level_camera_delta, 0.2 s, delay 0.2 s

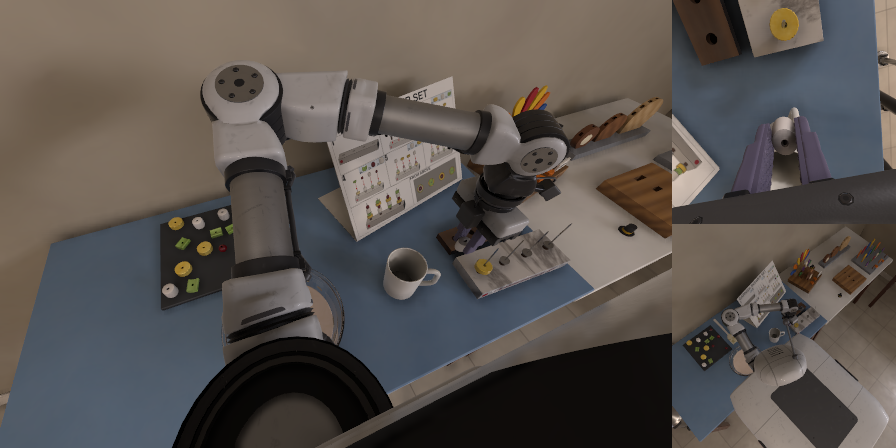R 250 439 299, -1 100 0, 34 0 -94, 20. Base. Head -22 52. Camera 606, 0 79 62, 100 0 0

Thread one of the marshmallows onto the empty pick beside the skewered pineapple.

R608502520501500499498 B500500500
